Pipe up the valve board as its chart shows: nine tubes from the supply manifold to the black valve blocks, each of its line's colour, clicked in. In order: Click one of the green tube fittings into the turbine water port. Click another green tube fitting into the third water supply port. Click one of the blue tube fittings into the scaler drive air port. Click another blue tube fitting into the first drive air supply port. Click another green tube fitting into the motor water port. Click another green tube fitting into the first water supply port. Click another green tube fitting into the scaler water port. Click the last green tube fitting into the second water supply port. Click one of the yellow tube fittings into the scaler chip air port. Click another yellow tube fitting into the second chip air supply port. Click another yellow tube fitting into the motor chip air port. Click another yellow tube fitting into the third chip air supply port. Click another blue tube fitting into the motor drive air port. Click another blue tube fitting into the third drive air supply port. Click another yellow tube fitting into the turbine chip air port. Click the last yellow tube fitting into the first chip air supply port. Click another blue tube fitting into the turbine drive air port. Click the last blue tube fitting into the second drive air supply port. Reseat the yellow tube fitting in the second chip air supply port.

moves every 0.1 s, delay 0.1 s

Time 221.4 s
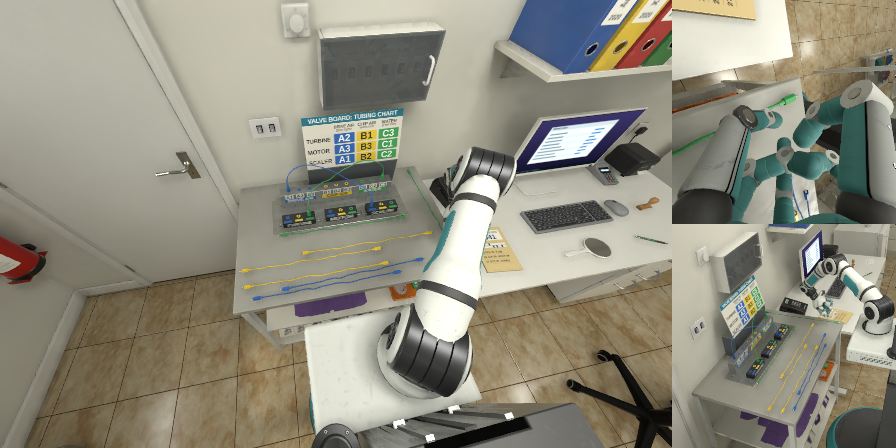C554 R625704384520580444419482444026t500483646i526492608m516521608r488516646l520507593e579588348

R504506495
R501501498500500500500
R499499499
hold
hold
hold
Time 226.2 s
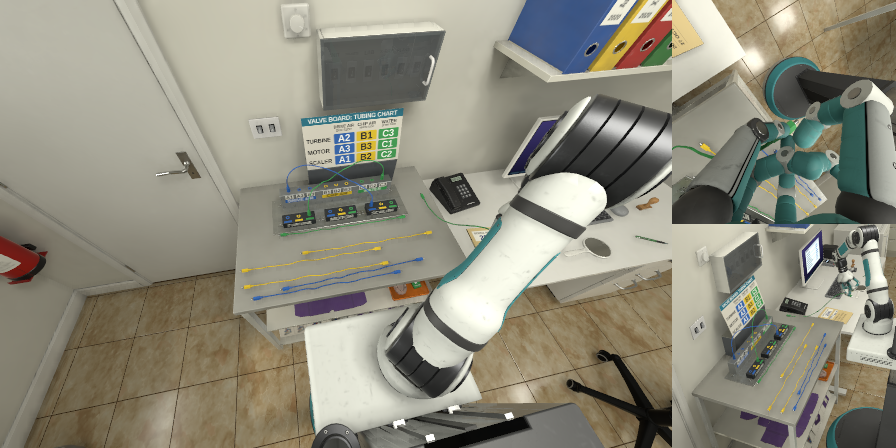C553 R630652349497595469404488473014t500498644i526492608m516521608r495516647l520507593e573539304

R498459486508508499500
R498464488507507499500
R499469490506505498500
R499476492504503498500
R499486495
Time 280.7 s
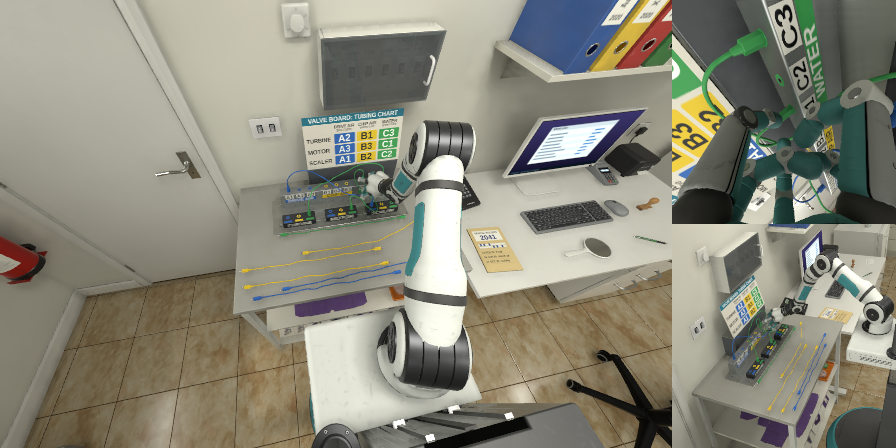C554 R535687449466555576412511453027t500483646i526492608m516521608r488517646l520507593e551567346

R478483464491502499500
R469489465490501498500
R462496467489500498500
R458501471488499498500
R457504474489499497500
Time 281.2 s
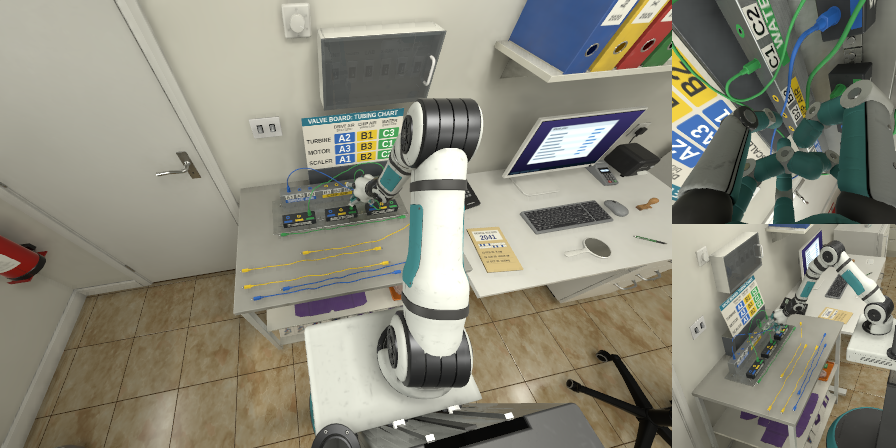C553 R518683431470570565412505453027t500483646i526492608m516521608r488517646l520507593e540554335

R456506475490500496500
R455507476490500496500
R455507477490500496500
R455508478491500496500
R455509478492500496500
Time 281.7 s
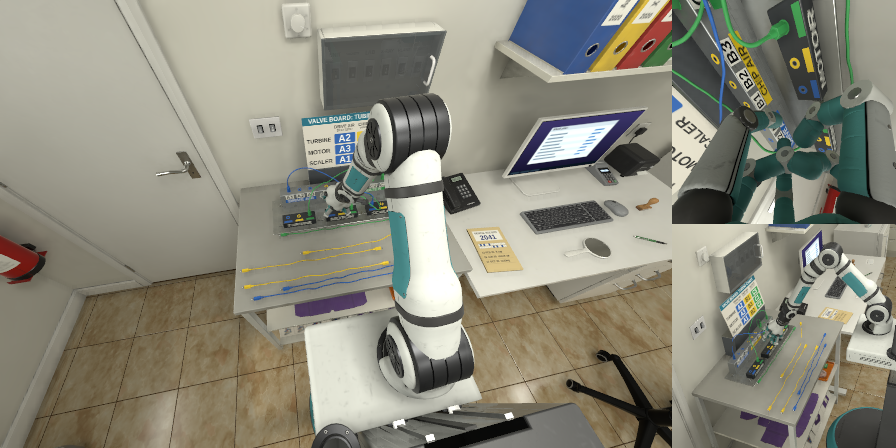C553 R496687419475582552412504452027t500483646i526492608m516521608r488517646l520507593e529552331

R456510478493501495500
R456510477494501495500
R455510477495500495500
R455512478496500495500
R456513479497501495500
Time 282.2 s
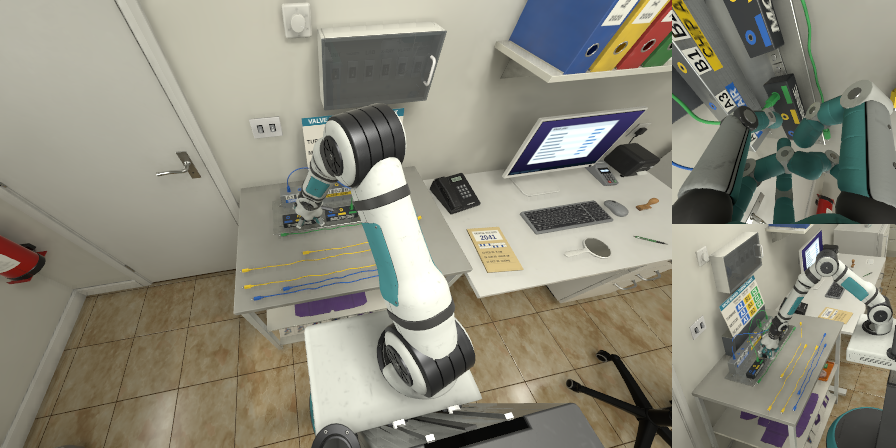C553 R471693407484589542412507453027t500483646i526492608m516521608r488517646l520507593e513554328

R459513482498500496500
R463513485499500497500
R470514489499500498500
R476514494500500498500
R484514499
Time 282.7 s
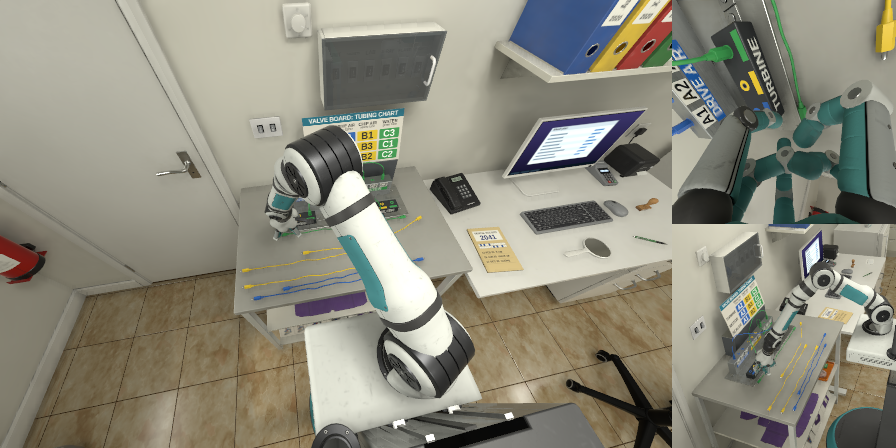C553 R450702398492591540412512453027t500483646i526492608m516521608r488517646l520507593e497564326

R491512502
R497506502
R500501500
hold
hold
hold
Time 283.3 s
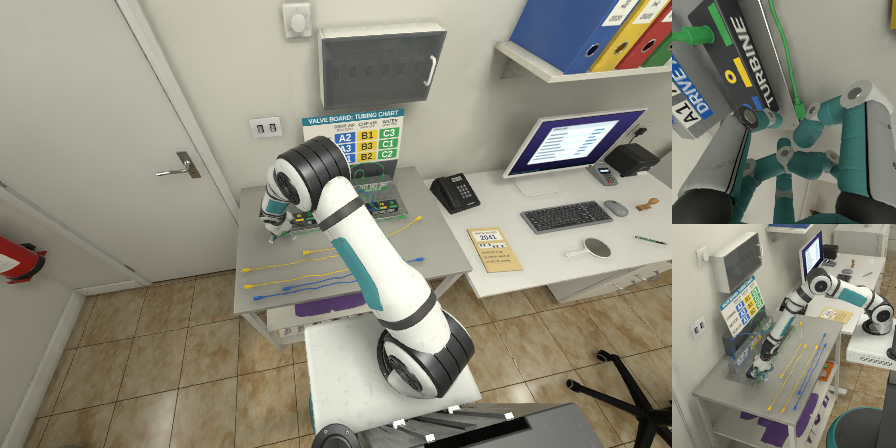C553 R447706399492591540412513453027t500483646i526492608m516521608r488517646l520507593e494568327

hold
R502498500
hold
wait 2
R500512503
R500523507
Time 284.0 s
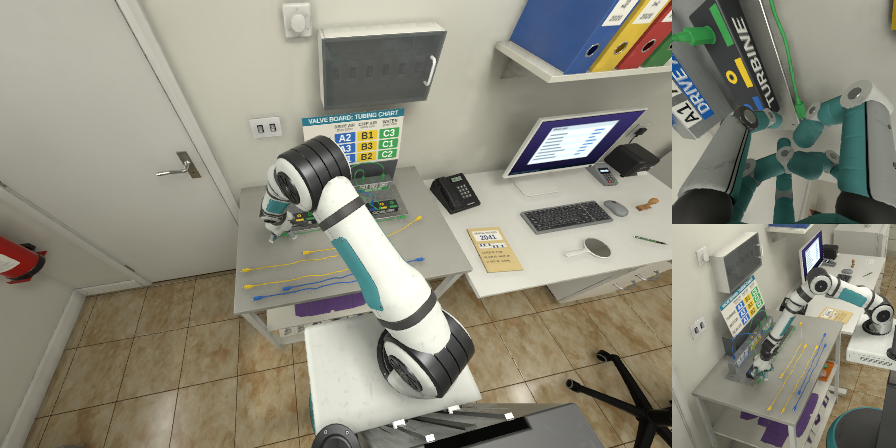C553 R447707400492591540412513453027t500483646i526492608m516521608r488517646l520507593e494570329

R500524507
R500517504
R501511501
R501506499
R503503492
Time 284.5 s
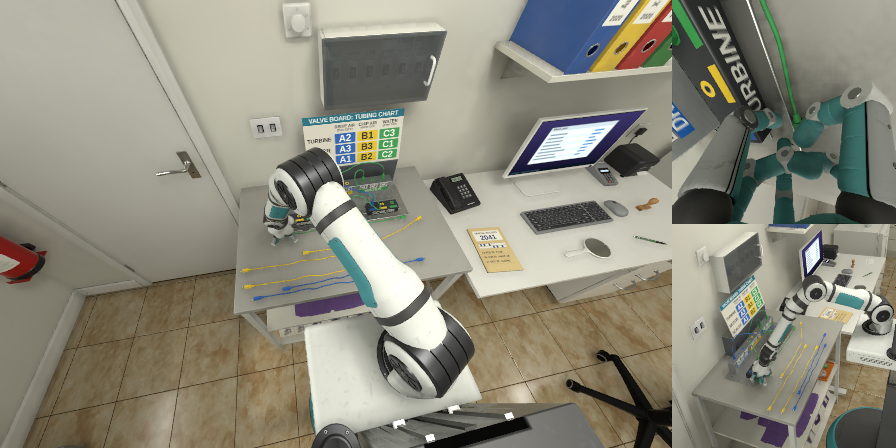C553 R446717402492591540412513453027t500483646i526492608m516521608r488517646l520507593e492577332

R504500486
R504501483t500503497
R504503483t500503496
R504502483t500501499
R504500483
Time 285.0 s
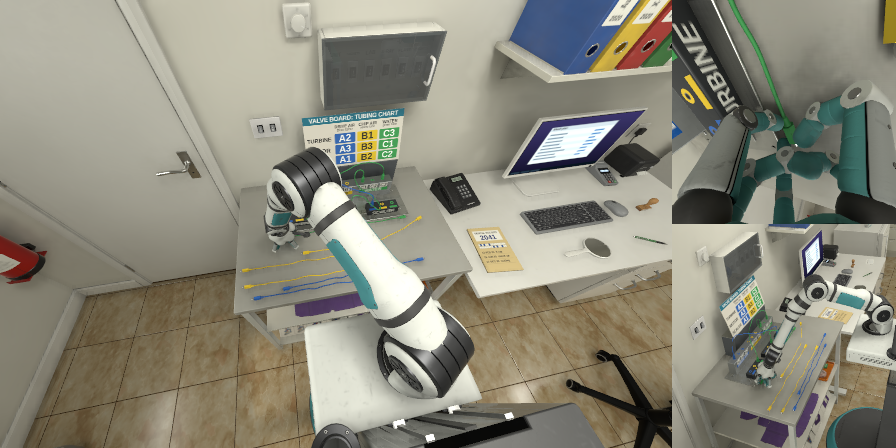C553 R448718395492591540412513453025t500486643i526492608m516521608r488517646l520507593e491575330

R504499483t500499500
R504498485499500500500t500502498
R503493492t500503496
R501488499500500500500t500502498
R501491502t500498502
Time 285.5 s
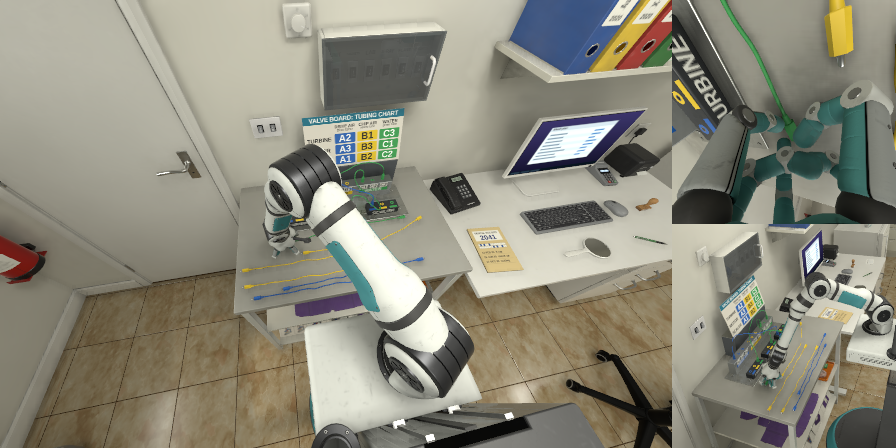C553 R449716389492591540413512453024t500488641i526492608m516521608r488517646l520507593e491571327

hold
Rt500500501
hold
R501497499t500501499
R501492499501498499500
R501488499503496498500t500499501
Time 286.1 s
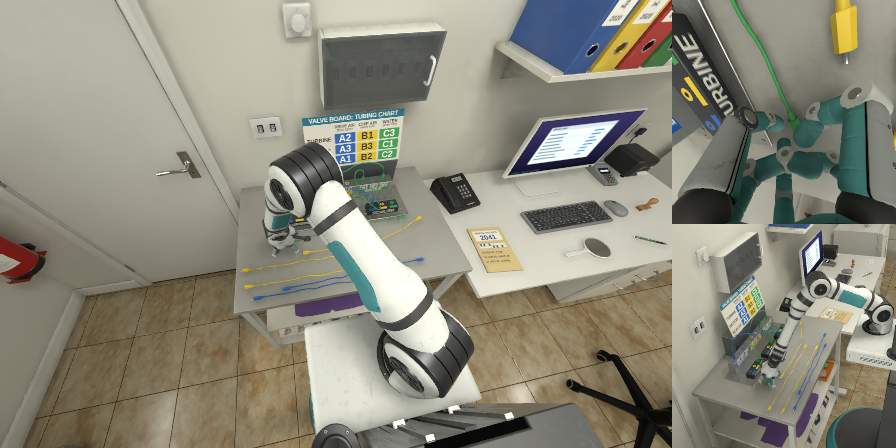C553 R449714389492591540413513453025t500487643i526492608m516521608r488517646l520507593e492569326

R502489499504492495500t500499502
R502493498505488492500t500498502
R502495499506486491500t500498502
R502496500506486490500t500498501
R502496499506487490500
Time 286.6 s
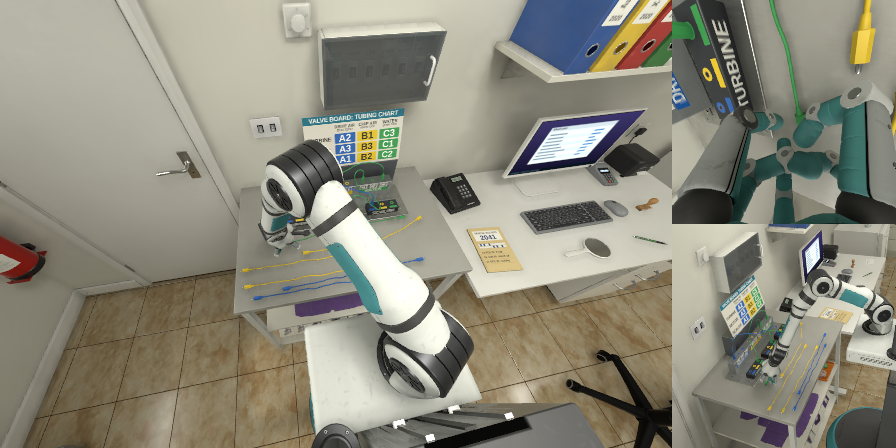C553 R450710390495588546426528438026t500484645i526492608m516521608r488517646l520507593e491567324

R502496499506487490500
R502495499506486490500
R502496499506486491500
R502496499506486491500
R503496499506486491500
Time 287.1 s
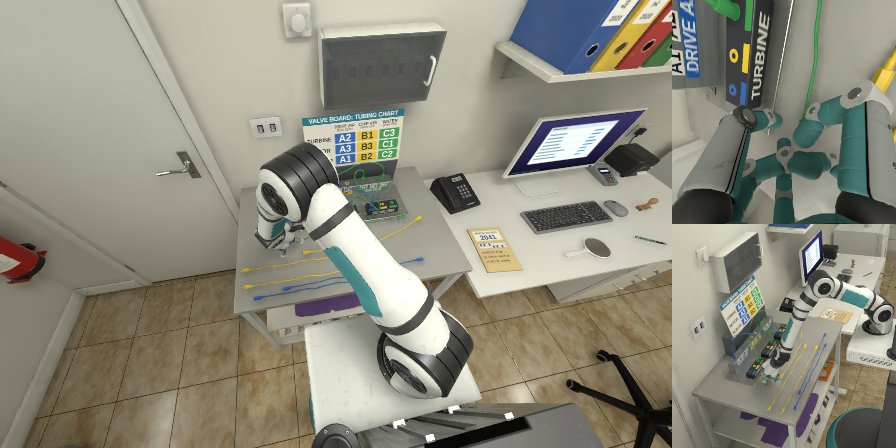C553 R450709390497584554449546427027t500483645i526492608m516521608r488517646l520507593e489567322

R503496499506486491500
R503496500506486491500
R503497500506486491500
R503497500506486491500
R503496499506486491500
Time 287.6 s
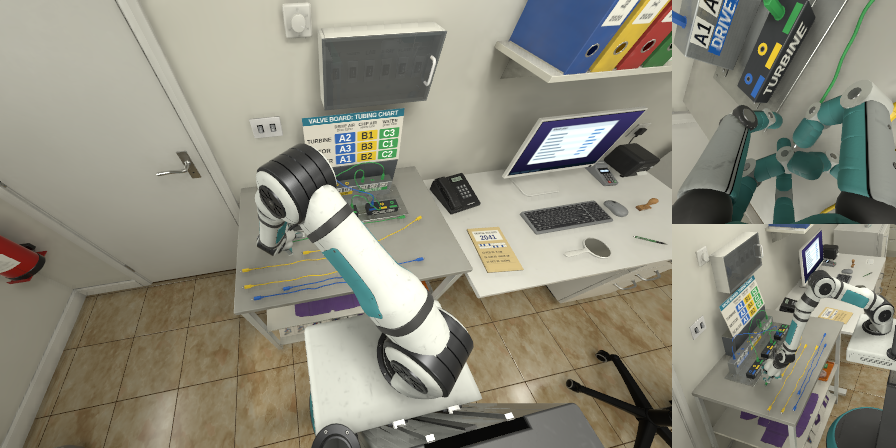C553 R451707390495577564482562424027t500483645i526492608m516521608r488517646l520507593e489567321

R503496499506486491500
R503496500506486491500
R503497500506485492500
R504497500506485492500
R504496500506485492500
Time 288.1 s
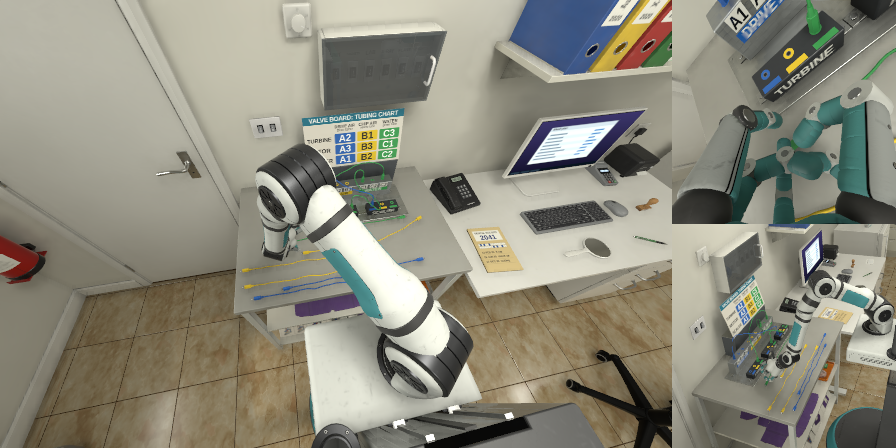C553 R452705391490571570511570430027t500483645i526492608m516521608r488517646l520507593e489567321

R504496500506485492500
R504497500506485493500
R504497500506485493500
R505497500506485493500
R505497501506485493500
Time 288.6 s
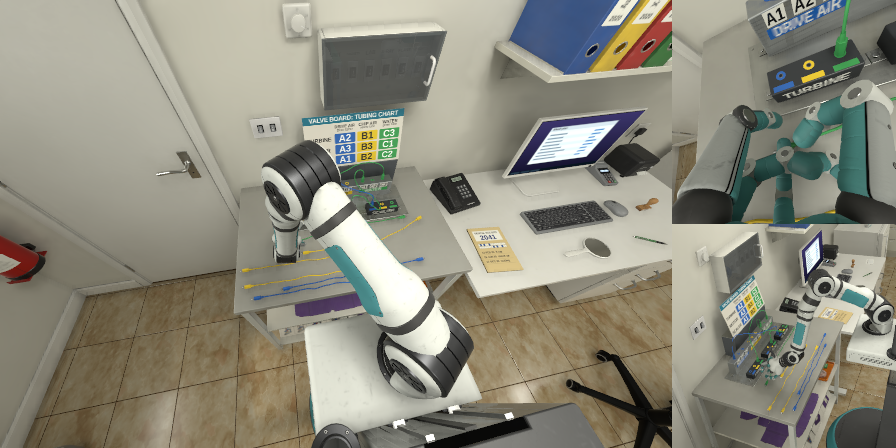C553 R453704391479565573541574446027t500483645i526492608m516521608r488517646l520507593e491567323

R505497501506485494500
R505497501506484494500
R505497501506484494500
R505497501506484494500
R505498500506484495500
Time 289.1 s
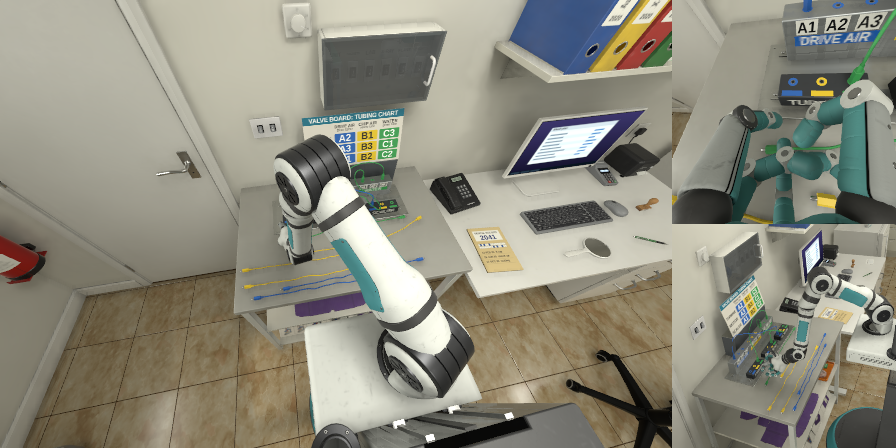C553 R455702392464560572565571473027t500483645i526492608m516521608r488517646l520507593e496567328

R506497501506484496500
R506497502506484496500
R505498501506483496500
R505499501506483496500
R506498501506484497500
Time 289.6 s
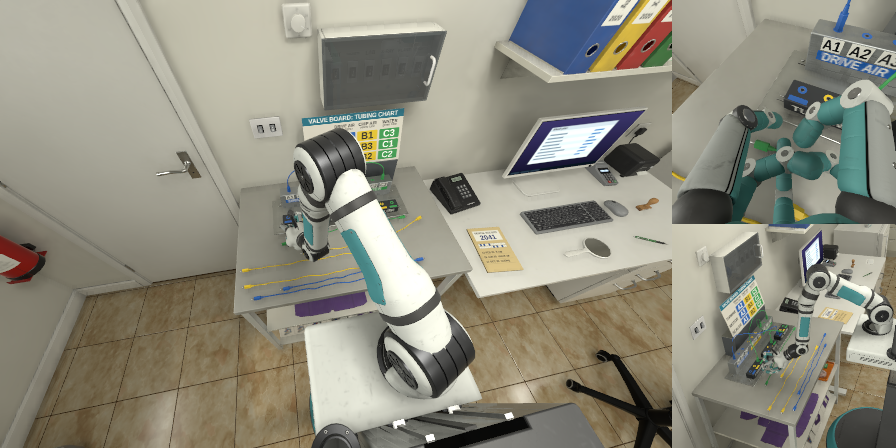C553 R456702393448556565575566503027t500483645i526492608m516521608r488517646l520507593e503568334

R506498501506484497500
R506498501507483497500
R506498502507483498500
R505498502507484498500
R505498502507484498500
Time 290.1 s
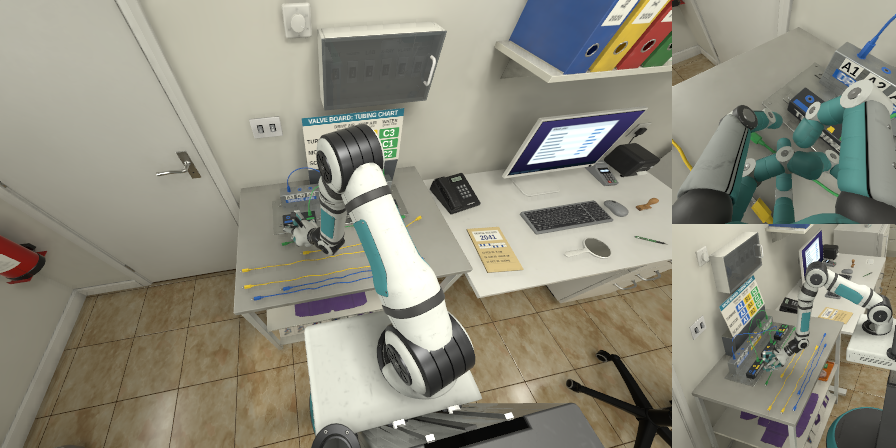C553 R458701393434552554573560532027t500483645i526492608m516521608r488517646l520507593e510569339

R505498501508484499500
R505498501508484499500
R505499501508484498500
R505499502508484498500
R505498501509484498500
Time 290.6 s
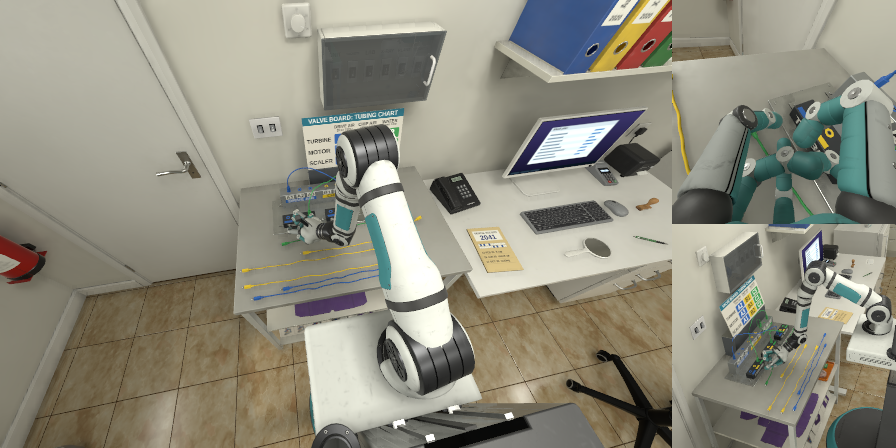C553 R460701394420547538559549564027t500483645i526492608m516521608r488517646l520507593e520573346

R505498501509484498500
R505499501509485498500
R505499501509485498500
R504498501509485497500
R504498501509485497500
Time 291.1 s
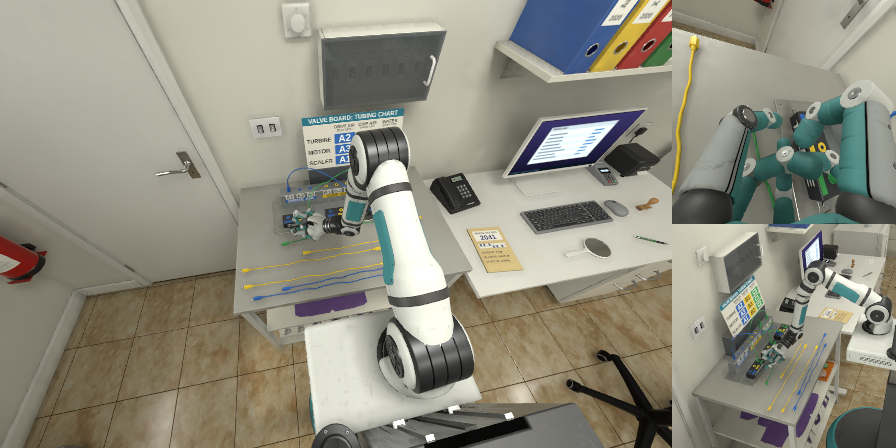C553 R462700394414546522541536584027t500483645i526492608m516521608r488517646l520507593e524575348

R504499501509485497500
R504500501509485497500
R504500501509485497500
R503500500509485497500
R502500500510485496500
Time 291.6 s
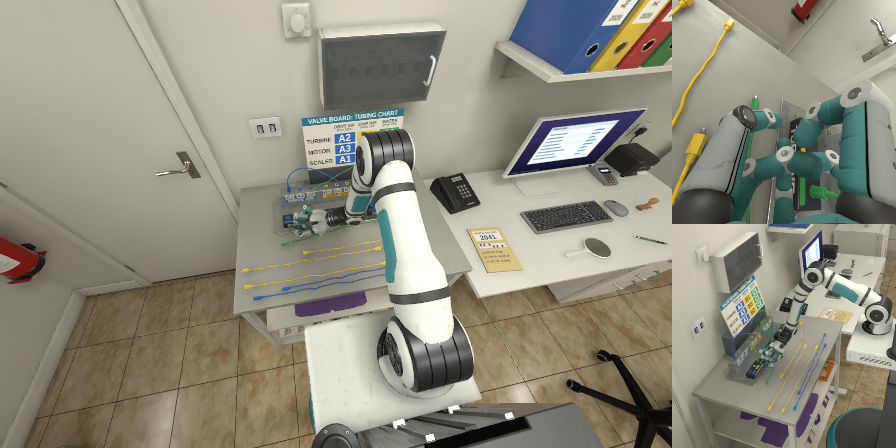C554 R463701395413549504513516598027t500483645i526492608m516521608r488517646l520507593e527578350

R502501500509485496500
R501501499509485496500
R500501499509485496500
R500501499509485496500
R500502499509485496500
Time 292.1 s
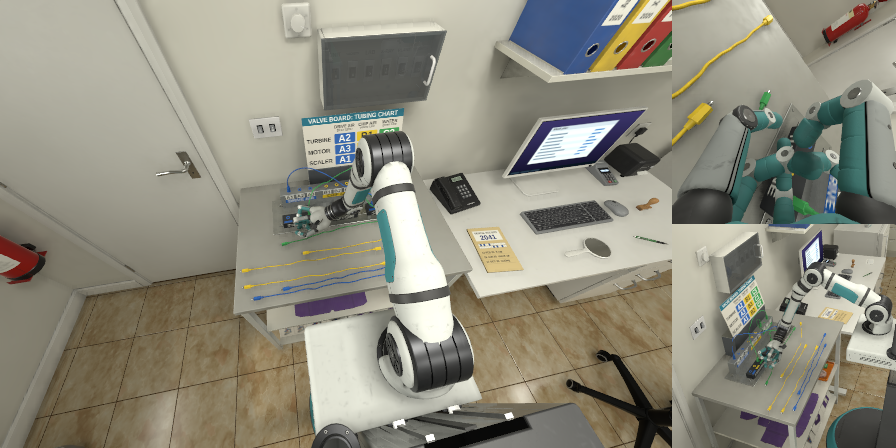C554 R464702394418556488485498599027t500483645i526492608m516521608r488517646l520507593e526579351

R499502499509485496500
R499501499509485496500
R499501499509485496500
R499502499508485496500
R498502499508485496500
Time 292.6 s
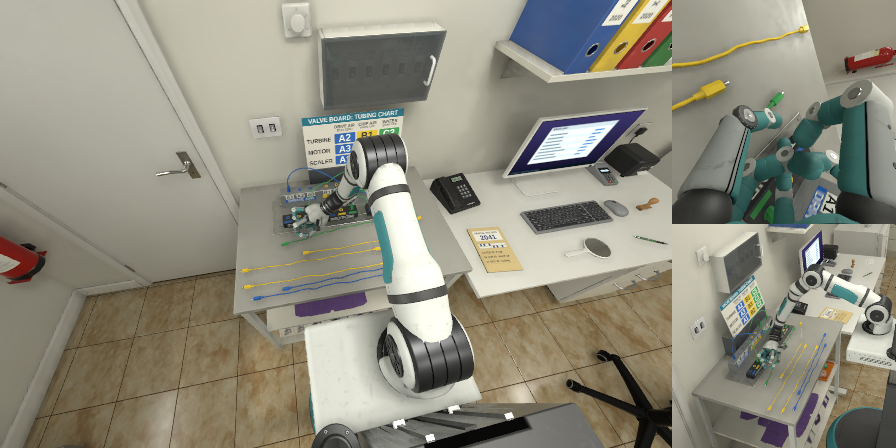C554 R463704394427565476456483588027t500483645i526492608m516521608r488517646l520507593e523581351

R498502498508486496500
R496506496505490497500
R495508496502494498500
R497506498501497499500
hold
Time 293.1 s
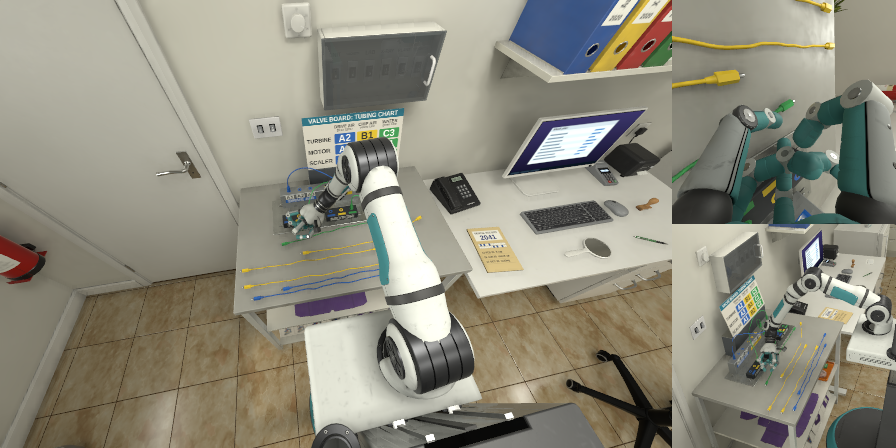C554 R461707392436571469440479577027t500483645i526492608m516521608r488517646l520507593e520583351

hold
hold
R493505495
R484512491
R481515490500499500500
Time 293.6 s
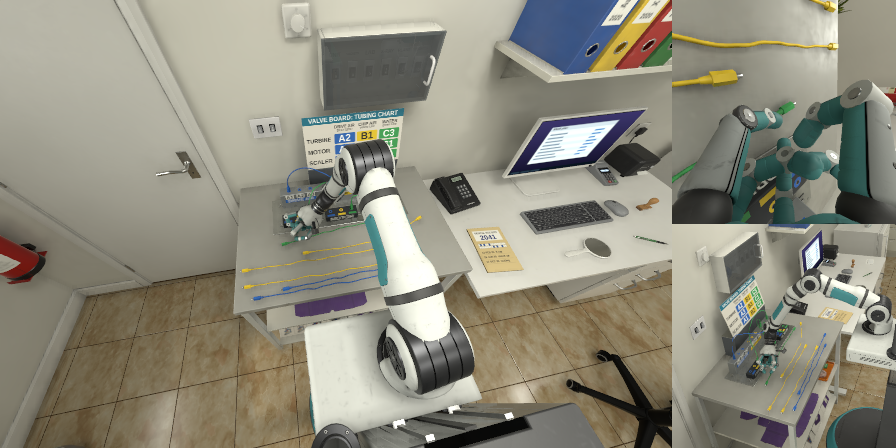C554 R458710391437571469439478576027t500483645i526492608m516521608r488517646l520507593e519584351

R484513492
R487510493
R491507494500500501500
R494505495
R496503497
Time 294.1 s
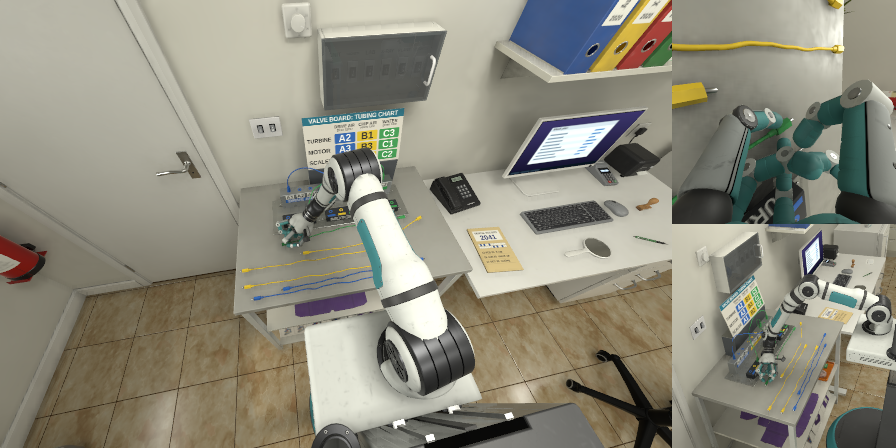C554 R451716387437571468438478576027t500483645i526492608m516521608r488517646l520507593e513589351

R499501499
hold
hold
hold
Rt500513499r506492498
Rr508490496
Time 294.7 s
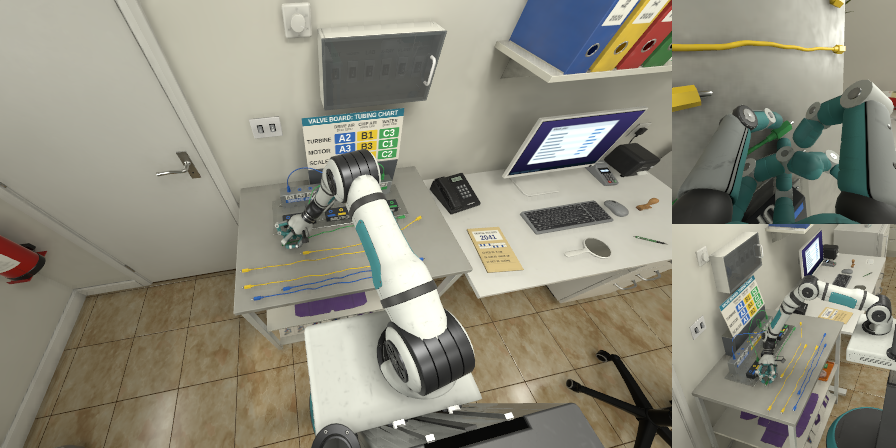C554 R450717387437571468438478576026t500483645i526492608m516521608r488517646l520507593e512591351

Rr508489496
Rt500509497r508488494
Rt500514490r507487493
Rt500516489
hold
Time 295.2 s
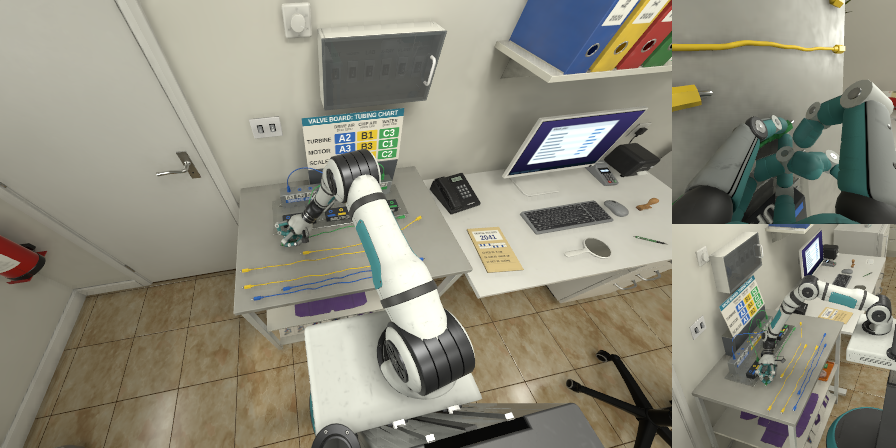C554 R450717387437571469438478576015t500494645i526492608m516521608r493512646l520507593e512590351

Rt500514489
hold
hold
hold
R502490499501500500500
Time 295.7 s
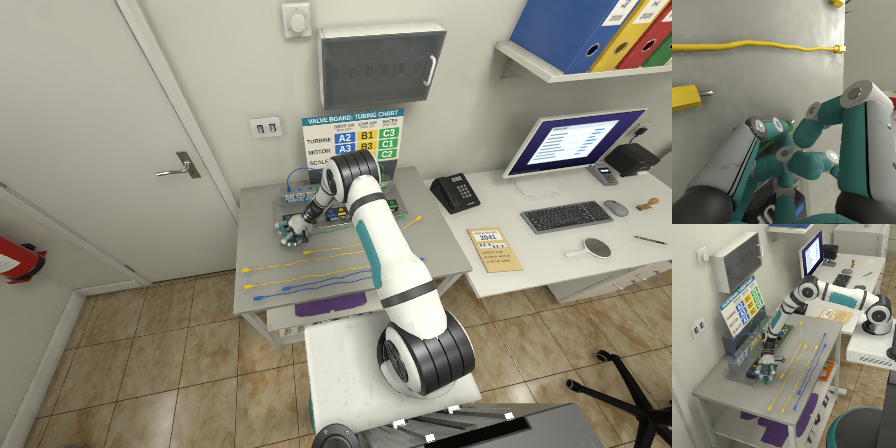C554 R450717387437571469438478576015t500496644i526492608m516521608r494514647l520507593e512591351

R505481500503500501500
R512474503507501501500
R520472505510503501500
R529473508513504502500
R537477511515504501500
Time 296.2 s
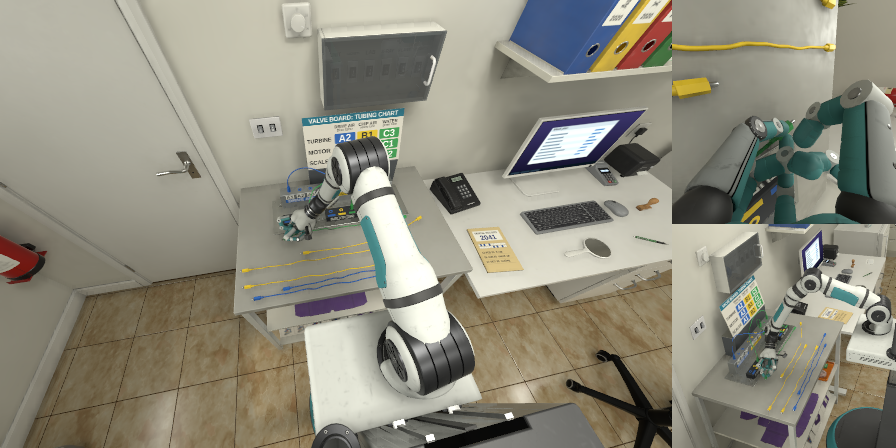C553 R456706389434573479441468574015t500496644i526492608m516521608r494514647l520507593e519575346

R540481512517503499500
R540486512518503498500
R539490511517502497500
R537492510517501495500
R535493510517500494500
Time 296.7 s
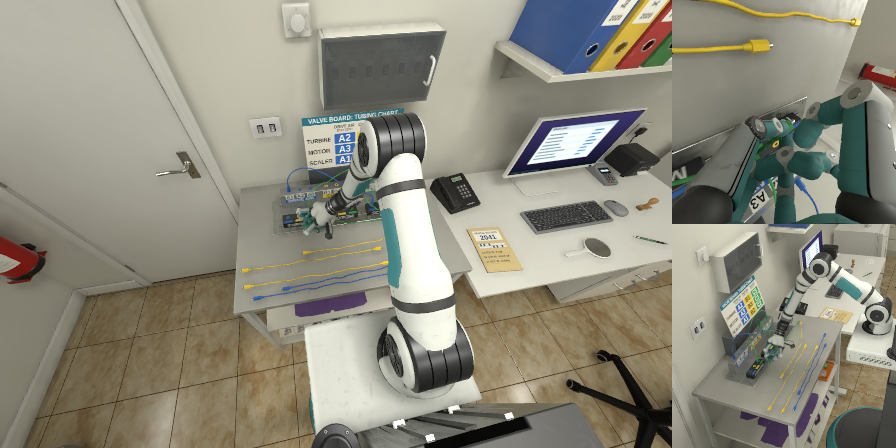C553 R475698397435576505444448565015t500496644i526492608m516521608r494514647l520507593e528564342

R535494510517498493500
R534495511516497492500
R533495510515497491500
R532495510515497491500
R531496509515496490500
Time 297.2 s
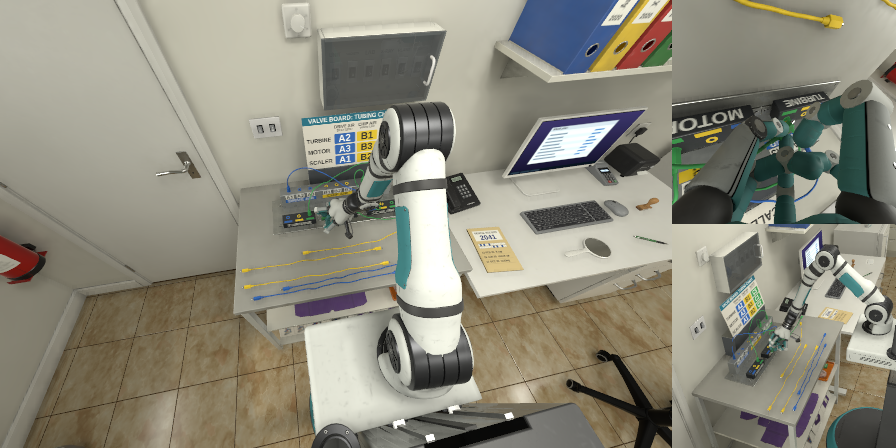C553 R494696404445579527435439544015t500496644i526492608m516521608r494514647l520507593e535557338

R530497509514495489500
R530497510513495488500
R530497510512495488500
R530496510512494488500
R530497510512494487500
